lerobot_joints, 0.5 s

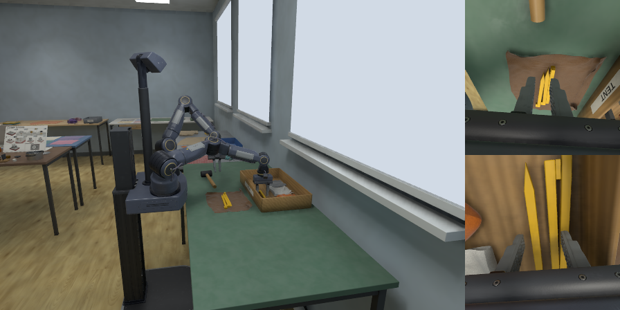R joints -37 96 -82 52 -110 -76 81, 627 -54 32, 0 0 -100, -100 4 0, 50. L joints 30 28 36 121 -23 38 -69, 382 136 140, 0 -39 -92, 100 1 0, 20. Torso joints 595. Base. Camera 144 -1588 688, 19 95 -25, 98 -19 0
{"right_j1.pos": -37.1, "right_j2.pos": 95.8, "right_j3.pos": -82.3, "right_j4.pos": 51.7, "right_j5.pos": -110.1, "right_j6.pos": -75.8, "right_j7.pos": 81.5, "right_grip.pos": 45, "left_j1.pos": 30.0, "left_j2.pos": 28.2, "left_j3.pos": 36.0, "left_j4.pos": 120.6, "left_j5.pos": -22.6, "left_j6.pos": 37.6, "left_j7.pos": -68.9, "left_grip.pos": 18, "t1.pos": 594.5, "forward.pos": 0.0, "left.pos": 0.0, "turn_left.pos": 0.0}

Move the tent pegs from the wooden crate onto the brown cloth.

{"right_j1.pos": -36.0, "right_j2.pos": 96.1, "right_j3.pos": -82.4, "right_j4.pos": 48.9, "right_j5.pos": -110.3, "right_j6.pos": -76.2, "right_j7.pos": 83.1, "right_grip.pos": 45, "left_j1.pos": 30.0, "left_j2.pos": 28.2, "left_j3.pos": 36.0, "left_j4.pos": 120.6, "left_j5.pos": -22.5, "left_j6.pos": 37.6, "left_j7.pos": -68.9, "left_grip.pos": 18, "t1.pos": 594.4, "forward.pos": 0.0, "left.pos": 0.1, "turn_left.pos": 0.0}
